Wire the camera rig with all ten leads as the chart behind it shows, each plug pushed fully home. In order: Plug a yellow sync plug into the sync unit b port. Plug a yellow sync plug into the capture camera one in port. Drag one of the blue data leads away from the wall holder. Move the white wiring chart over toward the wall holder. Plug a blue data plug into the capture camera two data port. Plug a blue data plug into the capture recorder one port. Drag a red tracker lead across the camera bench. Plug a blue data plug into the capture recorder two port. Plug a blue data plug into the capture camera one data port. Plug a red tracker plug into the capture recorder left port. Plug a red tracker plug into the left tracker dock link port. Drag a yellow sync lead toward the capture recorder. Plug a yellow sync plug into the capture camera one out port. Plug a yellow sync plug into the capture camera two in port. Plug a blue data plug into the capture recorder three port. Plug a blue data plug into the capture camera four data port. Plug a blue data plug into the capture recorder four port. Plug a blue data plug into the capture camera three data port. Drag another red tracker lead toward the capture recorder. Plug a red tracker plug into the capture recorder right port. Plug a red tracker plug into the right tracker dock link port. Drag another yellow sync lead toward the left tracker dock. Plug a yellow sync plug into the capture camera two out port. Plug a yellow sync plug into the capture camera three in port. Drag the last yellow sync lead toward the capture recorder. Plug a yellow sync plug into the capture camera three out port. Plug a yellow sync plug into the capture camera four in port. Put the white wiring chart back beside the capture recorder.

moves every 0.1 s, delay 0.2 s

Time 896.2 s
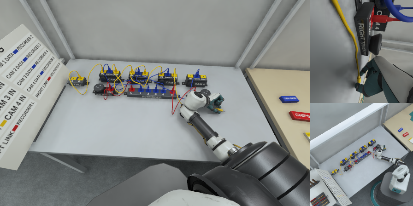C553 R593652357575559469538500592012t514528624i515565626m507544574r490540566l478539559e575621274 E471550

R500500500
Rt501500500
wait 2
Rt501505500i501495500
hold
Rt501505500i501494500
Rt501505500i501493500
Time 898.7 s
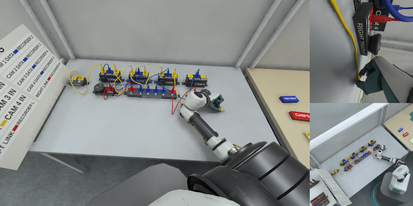C553 R593652357575559469538499592000t515536624i517557626m507544564r490541557l479540552e575621275 E471550

R499484499t502508498i500490497r500501499
R499485499r500502499
R499490500
Rt501510497m500500501
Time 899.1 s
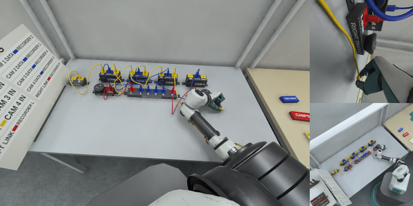C553 R593647357575559469538500592001t516535624i516557626m507545563r490542556l478541551e577620275 E471550

hold
hold
R500488500499500501500
R500478502498499503500
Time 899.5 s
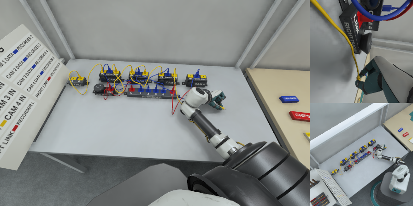C553 R593646357575559469538500592001t516535625i516557626m507545564r490543556l478541551e577619276 E471550

R498466510496498508500
R494462518493497513500
R491461527491496517500t500511497
R488463531490494521500t500510497
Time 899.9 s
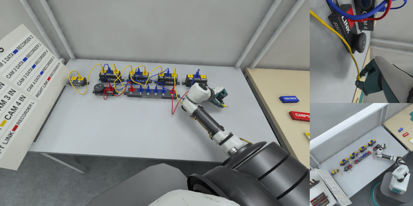C553 R593640358572561468537504593001t516535625i516557626m507545564r490543556l478541551e582616279 E471550

R487464533490494524500
R487464533492494526500t500511496i502488496
R487464534494494527500t500513496i502486496m500500499
R487464533497494527500t501514495i503485494
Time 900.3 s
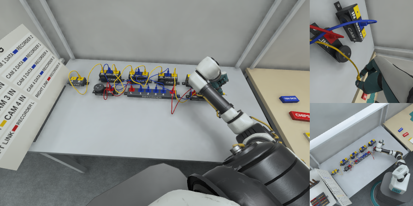C553 R588625371554576464525527593001t516535624i516557626m507545564r490543556l478541551e588600297 E471550

R487464533499494528500t501516494i503483493
R488465533501495529500t501518494i503482493
R486469533503496529500t502519493i503481493
R484474534505496530500
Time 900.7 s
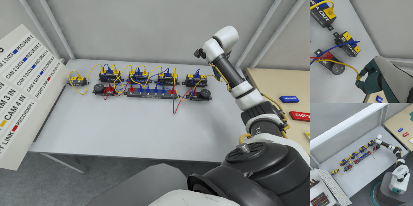C553 R583612384527589464506536593000t516536624i516556626m507545563r490543556l478541551e588587308 E471550

R479484534507497530500
R476493534508498530500
R472500534510499530500
R471503533512500530500
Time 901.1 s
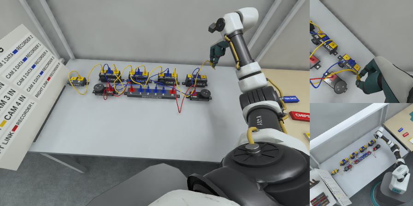C553 R575604398492595470489529595000t516536624i516557626m507545563r490543556l478541551e583582315 E471550

R471511531514501529500
R473521528513502527500
R481534517510502518500
R490541505505502509500t502518493
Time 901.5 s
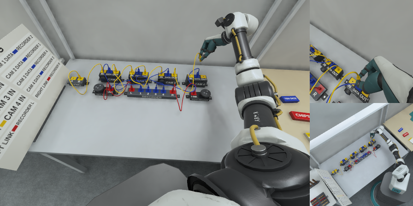C553 R563607412455588485481507598000t516536624i516557626m507545563r490543556l478541551e580582317 E471550

R497539496
R500529494
R503519492t501512496i503486495
R504514490t501508498i502490497
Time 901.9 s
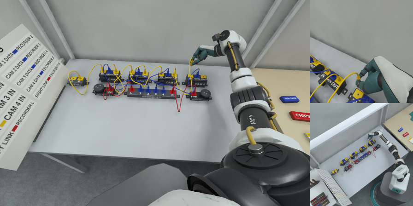C553 R559621415445583491482499598000t516536624i516557626m507545563r490543556l478541551e579587315 E471550

R505510489
R504508491t501509497
R502505493t500509497i501488496m500500501
R501503495
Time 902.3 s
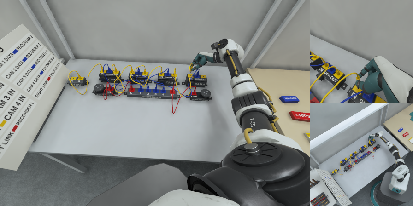C553 R561627412445583491482499598001t515535625i517557627m507545563r490543556l478541551e582589312 E471550

hold
R500499498
hold
hold
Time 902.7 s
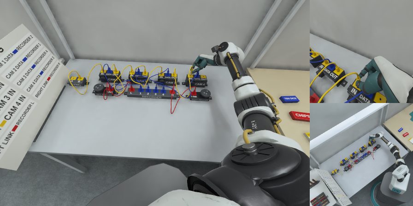C553 R561629411445583491482499598001t515534624i516556626m507545564r490543556l478541551e583589311 E471550

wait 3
R499497497
hold
R500497497
hold
hold
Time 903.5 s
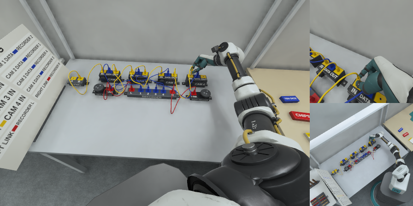C553 R561629411445583491482499598001t515534624i516556626m507545564r490543556l478541551e583589311 E471550

hold
R499499499499499504500
R499501499498499507500
R499503499498499507500
R499504498
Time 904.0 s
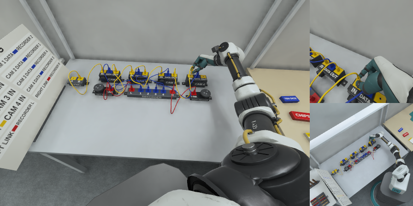C553 R561629411443581490482499598001t515534624i516556626m507545564r490543556l478541551e581588313 E471550

R500503498
R500502498
R500501498
R499501498
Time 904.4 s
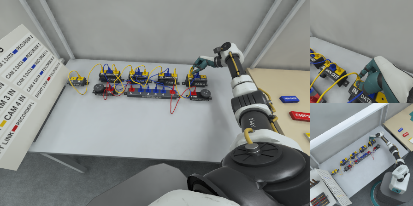C553 R561631411439578489481500598002t515534624i516556626m507545564r490543556l478541551e580588314 E471550

R499501498
R499501498t501511497
Rt501513496i502487495
Rt501514496i503485495m500500499
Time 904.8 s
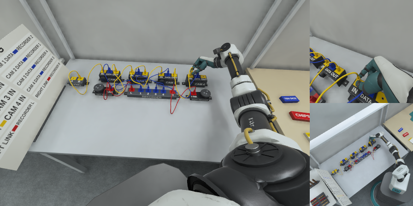C553 R561632411439578489481499598001t515534624i516556626m507545564r490543556l478541551e579588314 E471550

Rt501516495i503484494
Rt501518494i503482493
Rt502519494i503480492
R499501497i503481492
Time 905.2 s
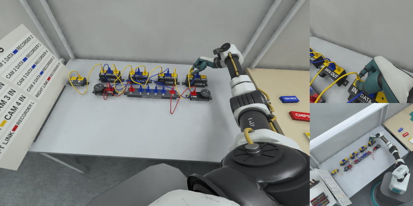C553 R561632411439578489481499598001t515534625i517555626m507545563r490543556l478541551e579588314 E471550

R499504497t501519494
R499505496
R499505497
R499505497
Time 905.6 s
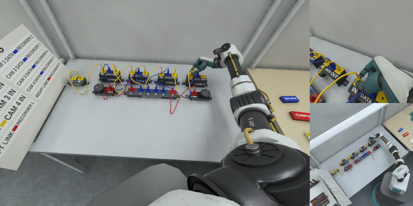C553 R561632411439578489481499598001t516534625i516555626m507545563r490543556l478541551e579588314 E471550

hold
hold
hold
R499503497
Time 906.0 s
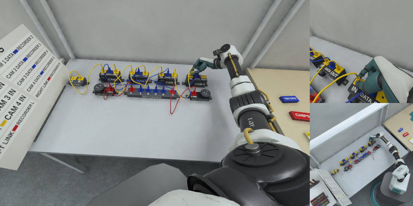C553 R561633411439578489481499598001t516534625i517555626m507545563r490543556l478541551e579588314 E471550

R499504497
R499505497
hold
hold
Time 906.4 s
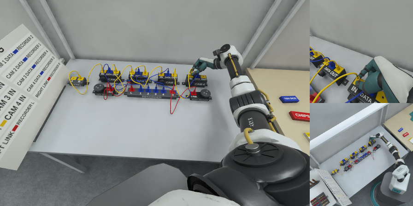C553 R562633411439578489481499598001t516534625i517555626m507545563r490543556l478541551e579588315 E471550

hold
R498501498t501516495i502485494m500500501
R499498498499500498500t500508497i501495497m500500502r500500503l500500502
R498494498501500491500t499498499i499506499m500499506r500496506l501497505
R496491497503500484500t499494500i499510500m500499506r500497508l500498504
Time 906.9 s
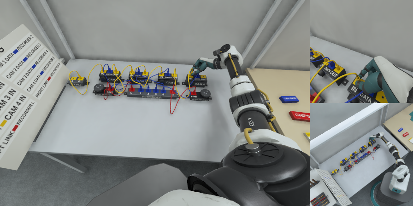C553 R562633411439579489481500598002t516534625i516555626m507545564r490543557l478541552e579588315 E471550

R494487496505500479500t499494500i498510500
R493486496505500477500t500495500i499506500m499500502r500501503l501500502
R493487496505500477500t500498500m499500502r500500502l501500502
R493489497504500479500m500500502
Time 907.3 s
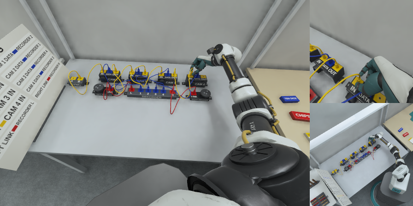C553 R561630410460591493481500598012t515528624i515566625m507544570r490540564l478539556e582592309 E471550

R496493498503500486500t500501500i500499500m500500502l500500502
Ri500499500m500500502
Rm500500502
hold
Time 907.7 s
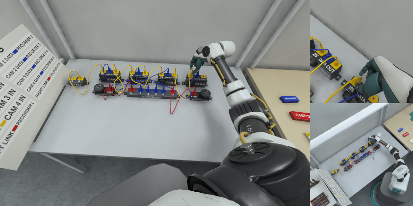C553 R560628410480598496481500598012t515528624i515566625m506544572r490540566l479539559e580595309 E471550

Rm500500501
R500498498t500505500i500495500
R501499499
R502500499t500505500i500495500
Rt500504500i501495500
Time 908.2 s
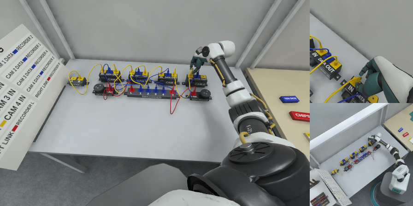C553 R560628410480598496481500598008t515531624i515563625m506544574r490540566l479539559e580595309 E471550

Rt500504500i501495500
Rt500504500i501495500
Rt500505500i500495500
Rt500501500i500497500
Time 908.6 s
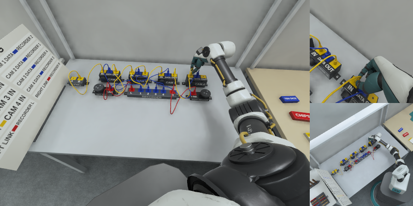C553 R561629410479598496481500598000t515536624i516557626m506544574r490540566l479539559e580595309 E471550

R499499498t501506498i501494498r500500499
R499502498t501511496i502489495m500500497r500500497l500500498
R499504498t502517494i503484493l501500497
R499505498m500500497r500500497
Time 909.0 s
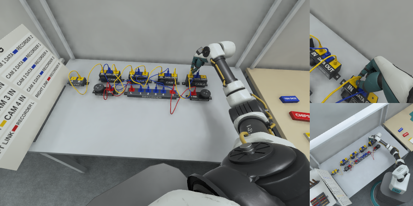C553 R561629410480598496481500598000t515537625i516555626m506544574r490540566l479539559e580595309 E471550

R499506498i502485495m500500497r500500497l501501498
Rm500500497r500500497l501501498
Rm500500497r500500497l500500498
Ri503485494m500500497r500501497l500500498
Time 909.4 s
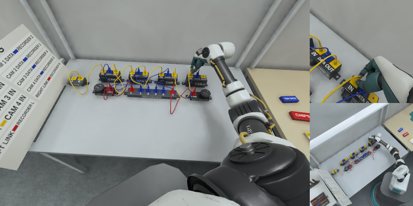C553 R561629411479598497481499598000t515538624i516554626m506544569r490540561l479540555e580595309 E471550

hold
Rm500500497r500501498l500501498
R499508497t501517494i502484493m500500497r500501498
R499511497
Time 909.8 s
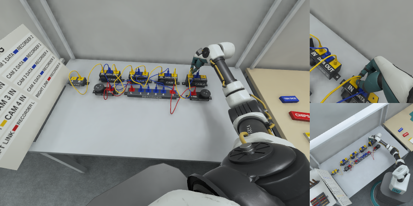C553 R561630411479598497481499598000t515538624i518553626m506544566r490541558l479540553e580595309 E471550

R499514497
R499516497m500501499r499501499l500501499
hold
hold
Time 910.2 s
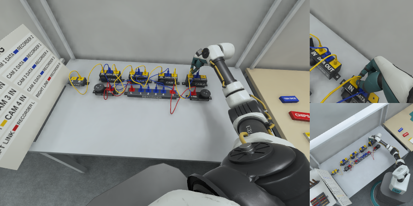C553 R561630411479598498481498598000t515537624i516553625m506544563r490541557l478541552e580596309 E471550

Ri502485494r500501500
Rt502513496i502488496m500500501
Rt502514495i502487495l500500501
R499507497t502512496i502489496m500500502r500500501
R499500498t501503498i500498498m500500502r500500503l500500503
R499497499t501493500i499508500m500499505r500497505l501499504
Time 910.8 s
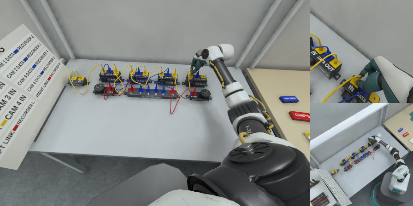C553 R561631411479598498481498598000t514538624i516554626m506545564r490543556l478542552e580596309 E471550

R499497499t501490500i499511500m500499508r500499505l501498506
Rt501490500i499512500m500499507l501498505
Rt500495500i499506500m500499505r500500502
Rm500500502r500500502
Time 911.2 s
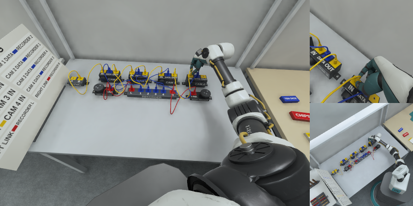C553 R560631410479598496481500598010t515529624i515564625m507544572r490541562l479540558e579595308 E471550

R500495498r500500502l500500501
R500486499r500500502
R500473500i500499500
R500456501r500499501
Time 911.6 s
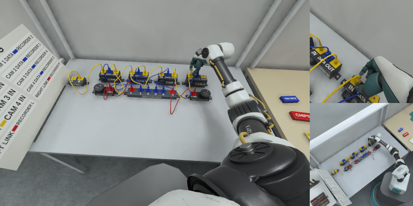C553 R560629410480598496481500598013t515527624i515567625m507544574r490541565l478539559e580595309 E471550

R498445501500498499500
R484443504500490496500
R467450507499481492500
R450462510499473489500
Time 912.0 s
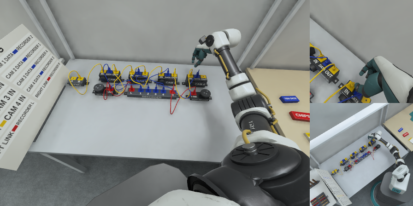C553 R559611412481598496477500597013t515527624i515566625m507544574r490540566l478539560e579589314 E471550

R442471511499469488500
R443478510499469488500
R449480508499472489500
R461484505500478491500
